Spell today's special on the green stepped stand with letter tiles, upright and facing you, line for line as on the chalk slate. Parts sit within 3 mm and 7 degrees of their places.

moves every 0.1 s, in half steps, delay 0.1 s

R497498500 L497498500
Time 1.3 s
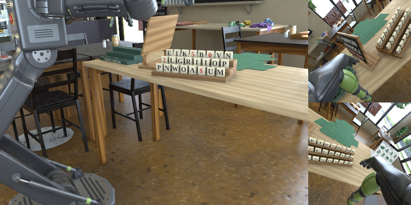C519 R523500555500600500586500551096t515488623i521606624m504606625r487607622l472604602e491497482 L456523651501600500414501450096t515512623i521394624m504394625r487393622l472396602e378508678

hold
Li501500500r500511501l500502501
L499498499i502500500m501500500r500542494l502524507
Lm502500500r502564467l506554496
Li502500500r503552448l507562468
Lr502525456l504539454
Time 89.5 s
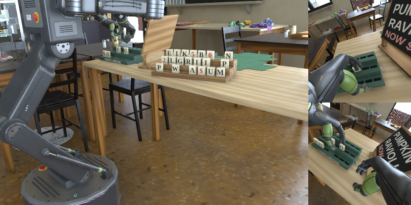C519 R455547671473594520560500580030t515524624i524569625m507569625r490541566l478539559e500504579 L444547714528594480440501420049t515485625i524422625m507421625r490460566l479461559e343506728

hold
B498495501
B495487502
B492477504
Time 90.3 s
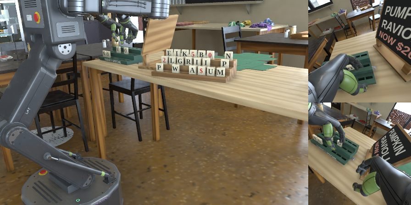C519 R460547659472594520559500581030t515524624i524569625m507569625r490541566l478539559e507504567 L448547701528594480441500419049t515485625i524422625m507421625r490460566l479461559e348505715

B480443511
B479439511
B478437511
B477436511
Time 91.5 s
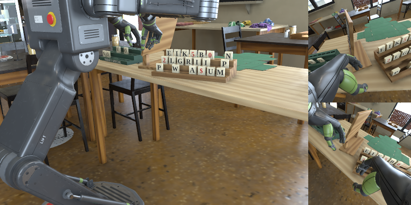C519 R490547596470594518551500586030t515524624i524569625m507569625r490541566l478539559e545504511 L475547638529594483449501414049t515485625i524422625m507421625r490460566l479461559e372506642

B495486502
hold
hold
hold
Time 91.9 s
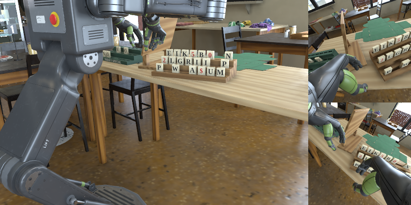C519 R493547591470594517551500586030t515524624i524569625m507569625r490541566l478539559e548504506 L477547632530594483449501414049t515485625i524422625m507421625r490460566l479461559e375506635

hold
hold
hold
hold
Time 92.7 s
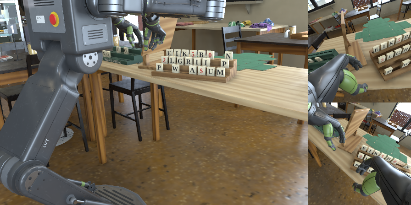C519 R493547592471594517551500586030t515524624i524569625m507569625r490541566l478539559e548504506 L477547633530594483449500414049t515485625i524422625m507421625r490460566l479461559e375506635

R546498555 Lt500495499i500505500m500505500
R556498568 Lt500495499i500504500m500505500
R560500573 Lt500496500i500504500m500505500
R560500573501500501500 Lt500497500
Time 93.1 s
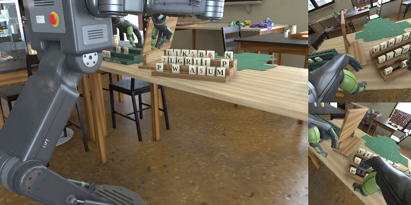C519 R502547603470594517551501586030t515524624i524569625m507569625r490541566l478539559e547503509 L477547633530594483449500414037t515479624i524428625m507427625r490460566l479461559e375506635

R560502573 L497498497m500501500
R557506570 Lt501492498i499504499m500504499r500500498l500500498
R550514563 Lt500497500i500501500m500502500r500500499l501500500
R542520551 L499498499t500492499i499504500m500504499r500500498l500500499
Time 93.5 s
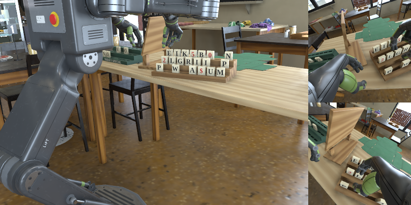C519 R515548620470594517550501586030t515524624i524569625m507569625r490541566l478539559e545504517 L477547633530594483449501414029t515475624i524431625m506431625r490460566l479461559e375506635

R526522528 Lt499504501i500498501m500498501r500500501l500500501
R507520507 L500498497500502500500l500500501
R500510497 L500498497t500505501
R499502496
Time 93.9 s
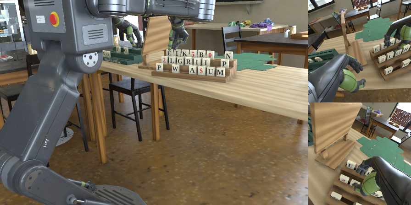C519 R521553627470594517550501586030t515524624i524569625m507570625r490541566l478539559e542506522 L477547633530594483449500414027t515474624i523432625m507432625r490460566l478461559e375506635

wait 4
L499498499
hold
hold
hold
R500518497503500500500t500504500i500496500m500495500
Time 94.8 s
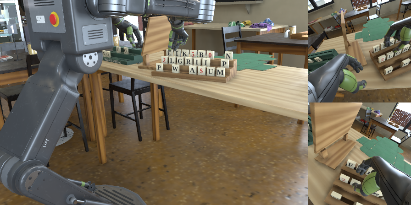C519 R521554627470594517551500586030t515524624i524569625m507570625r490541566l478539559e542506522 L477547633530594483449500414030t515476624i523431626m507431626r490460566l479461560e374506635

R503540497
R503546497t500504500i500496500m500495500
R500538497t500504500i500495500m500495500
R499528499m500495500
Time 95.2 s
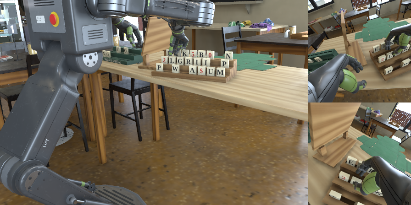C519 R522561627470594518551500586022t516528624i524565625m507565625r490541566l478539559e542510521 L477547633530594483449500414030t515476624i523431626m507431626r490460566l479461560e374506635

R499518499t499503500i500495500m500495500
R499506499t499503500i500495500m500495500
Rt500504500i500495500m500495500
Rt500504500i500495500m500495500
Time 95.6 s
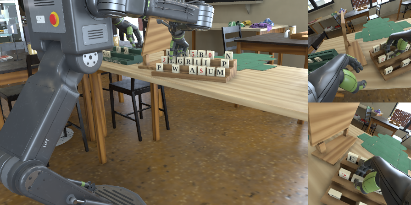C519 R522565627470594518551500586013t515531624i524560625m507559625r490541566l478539559e541512522 L477547633530594483449500414030t515476624i523431626m507431626r490460566l479461560e374506635

Rt500499500i500495500m500499500
R500490497t500503499i500498499m499498499
R500480497t501511497i499497498m499495497r500500498l501500499 L503498497
R499464499t502519494i498495497m499492496r500500497l501500497 L523498498
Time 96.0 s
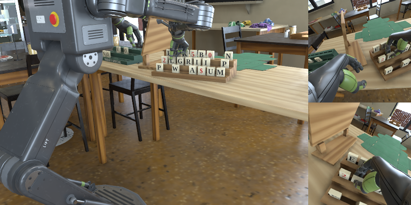C519 R522565627470594518551500586010t515531625i524555626m507557626r490541566l478539559e541512522 L477547633530594483449500414030t515476624i523431626m507431626r490460566l479461560e374506635

R499452499t502520493i498493497m499491496 L548498499
R500442497i498491497r500500497 L574498497
R504436493t502517494r500500497l500500498 L589500496
R520430484l500500498 L595500496
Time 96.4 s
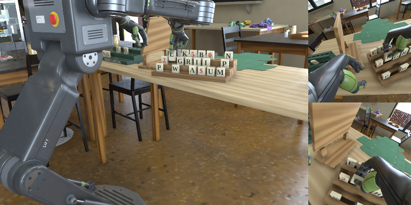C519 R521555627470594518551499586007t515535624i523557625m506556625r490541563l479540556e542507521 L486547633529594482449500414030t515476624i523431626m507431626r490460566l479461560e384507636

R541428473r500500497l500500498 L593502498501498499500e591500489
R562444458l500501498 L584508499
R580464448t501517494r499500497l500501498 L569514498
R580482450 L538522497
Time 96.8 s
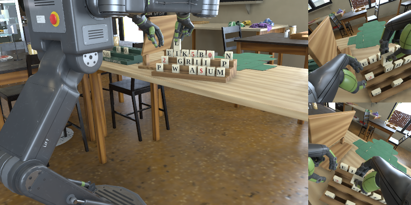C519 R530542622470594518551499586007t515534624i523557625m505556625r491540559l479540554e546501515 L507548633530594482449500414030t515476624i523431626m507431626r490460566l479461560e404507634

R564492460 L510520499
R533496477r500501499l500501498 L496510501
R509498492
hold
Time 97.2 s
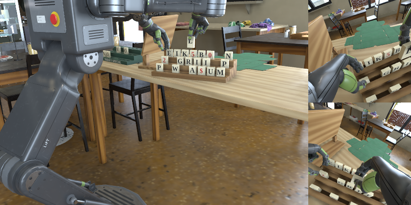C519 R544540613470594518551499586007t515534624i523556625m505556625r490540558l478541552e548500506 L512553633530594483449500414030t515476624i523431626m507431626r490460566l479461560e409510632

Rr500501499
L499500499
hold
R496498501r500502499
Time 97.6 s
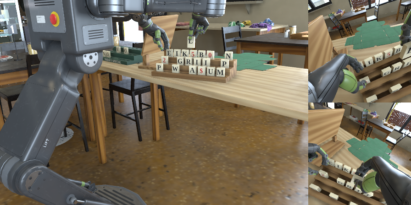C519 R544540613470594518551500586007t515534624i523556625m505556625r490542556l478542551e548500506 L512553633530594483449500414030t515476624i523431626m507431626r490460566l479461560e409510632

hold
hold
hold
R496496498 L499516499t500494500i500506500m500506500
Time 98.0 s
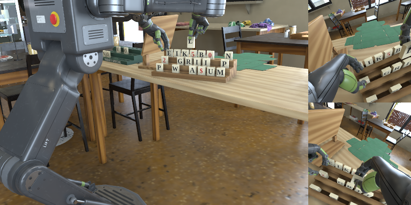C519 R544540614470594518551500586007t515534624i523556625m505556625r490543556l478542551e548500506 L512553633530594483449500414030t515476624i523431626m507431626r490460566l479461560e409510632

L496534498500502500500
R497498500 L496540498t500494500i500506500m500506500
L497536500t500495500i500506500m500506500
L499528499t500496500i500506500m500506500e504512496
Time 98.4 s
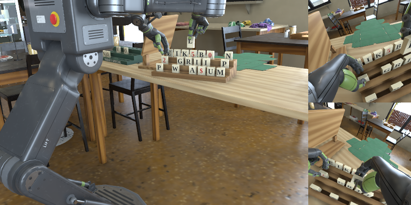C519 R544540614470594518551499586007t515534624i523556625m505556625r490543556l478542551e548500506 L512559633530594482449500414019t515470624i523436626m506437626r490460566l479461560e408513632

L499518499t500496500i500506500m500506500e506506497
L497508500t500495500i500506500m500506500e504502499
Lt499500500i500506500m500501500
Rt500517494 Lt500493498i499504499m499504498
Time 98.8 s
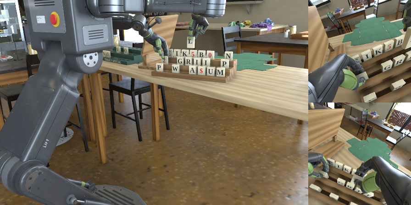C519 R544540614470594518551500586007t515534624i523556625m505556625r490543556l478542551e548500506 L512564633530594482449500414010t515467625i524442626m507442626r490460566l479461560e408515631

Lt501485495i499506497m499506496r500500497l500500498
L499490499t502479492i498508496m499509495l501500497
L499478499r500500497
L499464499t502480493i498510496m500510496r500500497l501499497
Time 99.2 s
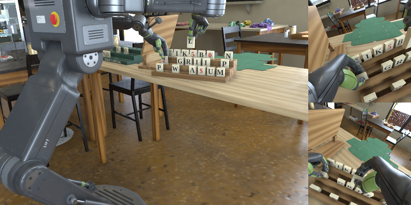C519 R544540614470594518551500586007t514534624i523556625m505556626r490543556l478542551e548500506 L512563633530594482449500414007t515466624i524444626m506443625r490460564l479461558e408515631

L497454500r500500497
L497442500r500500497l500500498
R495496494 L494436497t502481493r500500497l500500498
R481494477500504500500e505490482 L489436485500506500500e491466508
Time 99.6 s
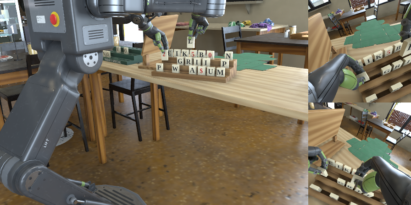C519 R544540614470594518551500586007t514534624i523556625m505556626r490543556l478542551e548500506 L512556633530594482449500414007t515465624i524444626m507443626r490460561l479460555e408511632

R465492454500510500500 L478442474500512500500r500499497l500499498e484468509
R447490432500514500500 L466452458500516500500e476480509
R436492417499518499500 L457466445500518500500e470486509
R431496411499518499500 L453478438499518501500r499499499l500499499
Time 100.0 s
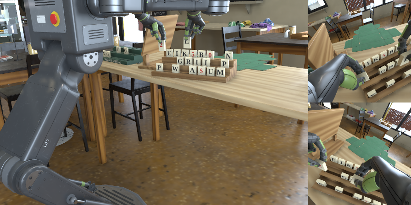C519 R537539605471594520556500583007t514534624i523556625m505556626r490544556l478542551e550498498 L508542627528594481442501418007t515465624i524444626m507443626r490459557l479460552e405504634

R431498411499518501500 L451486439499516501500
R432498413499518501500 L453490438500516500500
R434498414497518500500t501516494i498490496m500490495 L454494439500518500500r500499499l500499499
R439498423497516500500 L458496446499516501500
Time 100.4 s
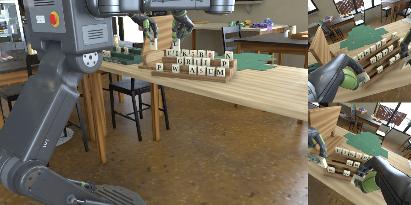C519 R523538585474594524567499574007t514534624i523556625m505556626r490544556l478542551e550498485 L497539614526594477432501426007t515465624i524444626m507443626r490458557l478459552e398503636

R450498437497512500500 L463496455499512501500e483496502
R472498464 L478498474e489496502
R492498488500502500500 Le496498501
hold
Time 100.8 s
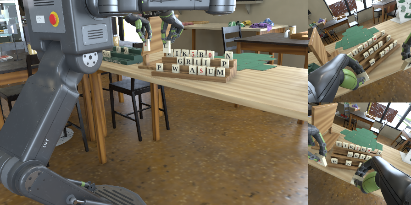C519 R513538572477594525574500567007t514534624i523556625m506556625r490544556l478542551e550498480 L490538604523594475426500433007t515465624i524444626m507443626r490458556l478458551e394503636

R499500501 L500498500500502500500
hold
hold
hold
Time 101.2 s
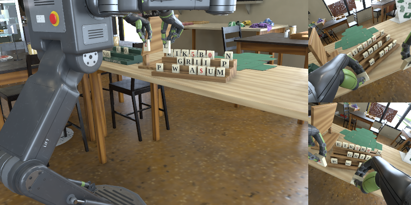C519 R513538572477594526574500567007t514534624i523556625m506556625r490544556l478542551e550498479 L490538604523594475426500433007t515465624i524444626m507443626r490458556l478458551e394503636

hold
L497498500
L496498501
hold
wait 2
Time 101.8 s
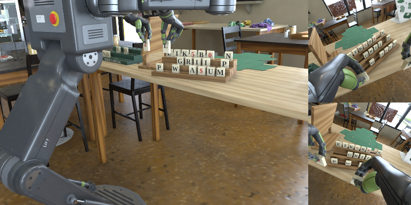C519 R513538572477594526574500567007t514534624i523556625m506556625r490544556l478542551e550498480 L490538604523594475426500433007t515465624i524444626m507443626r490458556l478458551e393503636

Lt503481493m498510495r500499500 B501502500
B503508500
B506516499
B509525499
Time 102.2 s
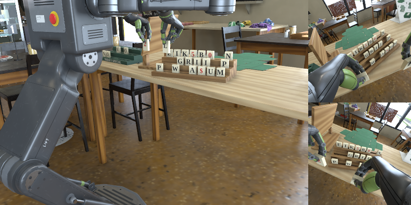C519 R513538573477594526574500567007t514534624i523556625m506556625r490544556l478542551e549498481 L490538605523594475426500433007t516465624i524444626m506444626r490457556l478458551e392503637

B512533499
B515541499
B517547499
B519552499
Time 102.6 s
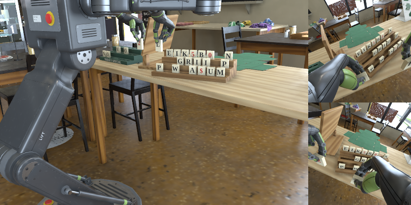C519 R503538588477594526574500567007t514534624i523556625m506556625r490544556l478542551e542498494 L480538620523594475425500433007t516465624i524444626m506444626r490457556l478458551e385503650

B520557499
B522561499
B523563498
B523564498
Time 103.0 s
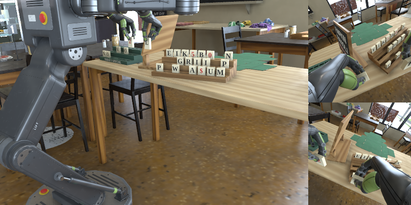C519 R490538611477594526574500567007t514534624i523556625m506556625r490544556l478542551e528498515 L467538643523594475425500434007t516465624i524444626m506444626r490457556l478458551e372503673

B523564498
B523564499
B523562499
B521558499
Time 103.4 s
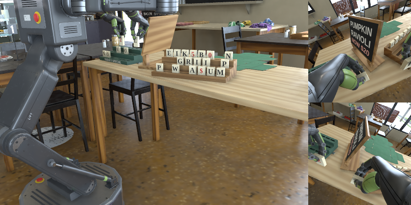C519 R475538636477594526575500566007t514534624i523556625m506556625r490544556l478542551e512498540 L452538669523594474425500434007t516465624i524444626m506444626r490457556l478458551e357503699

B519553498
B517548498
B516542499
B513536500
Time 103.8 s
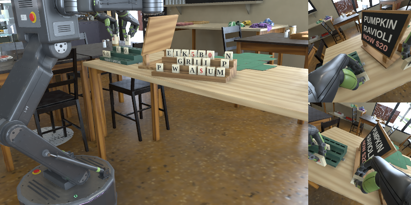C519 R462538657477594526575500566007t514534624i523556625m506556625r490544556l478542551e499498561 L440538690523594474424500435007t516465624i524444626m506444626r490457556l478458551e345503721

B510528499
B507520499
B504511500
hold
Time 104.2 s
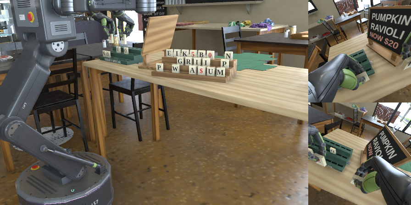C519 R456538668478594526575500566007t514534624i523556625m506556625r490544556l478542551e492498573 L434538700523594474424500435007t516465624i524444626m506444626r490457556l478458551e339503733

hold
hold
hold
hold
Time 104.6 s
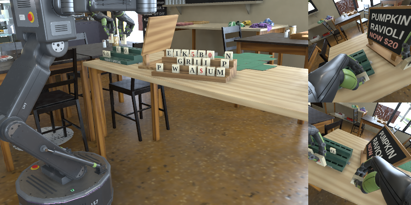C519 R457538667477594526575500566007t514534624i523556625m506556625r490544556l478542551e492498574 L434538699522594475424500435007t516465624i524444626m506444626r490457556l478458551e338503733

hold
Lt501481494i497511496
hold
hold
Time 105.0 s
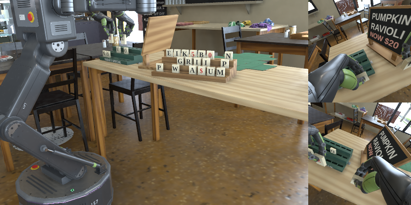C519 R457538667477594526575500566007t514534624i523556625m506556625r490544556l478542551e492498574 L434538700522594474424500435007t515465624i523444626m506444626r490457556l478458551e338503733

L514500515
L530502532
L544510544501500501500
R499500499 L551520548
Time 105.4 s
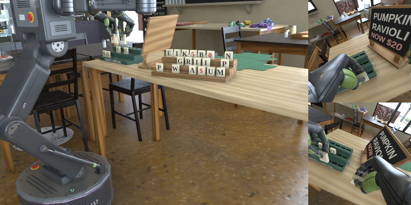C519 R457538667477594526575500566007t514534624i523556625m506556625r490544556l478542551e492498574 L439539705522594474424500435007t515465625i523443626m505444626r490457556l478458551e339503733

R500500497503500500500 L545538545501500501500
L537554537
R497500497 L525562523e517524492
L509564513
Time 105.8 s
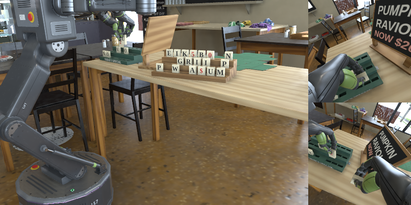C519 R457539667477593527575499566007t514534624i523556625m506556625r490544556l478542551e492498573 L448549714521595475424499435007t515465625i523443626m505444626r490457556l478458551e346507732

L501562504
R497498500 L497560500501498501500
R497500500503502500500 L497548500
L497534500
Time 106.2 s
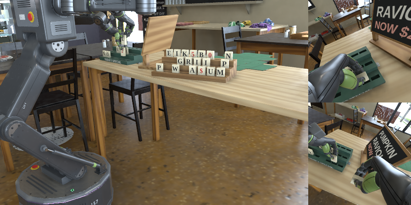C519 R457539667477593527575499566007t514534624i523556625m506556625r490544556l478542551e492498573 L449562715520595475425499434007t515465625i523443626m505444626r490457556l478458551e346514730

L499514499
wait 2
L497498500
hold
L496502498497502497500
